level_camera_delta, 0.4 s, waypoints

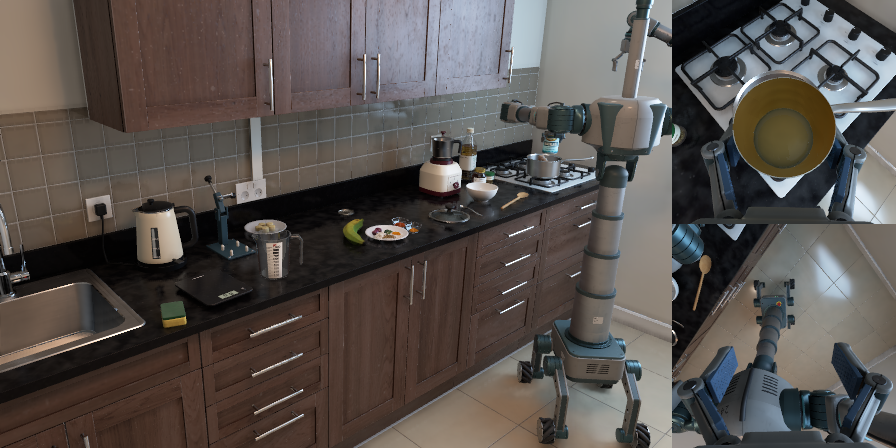R 1281 224 2628, 0 100 0, 100 0 -10, 96. L 1102 590 2934, 6 67 74, 100 1 -9, 74. Base. Camera 1747, 0 34 94, 100 0 0

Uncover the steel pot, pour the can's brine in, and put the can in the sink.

R505499495500500501500 L503498497500500501490 B539460502
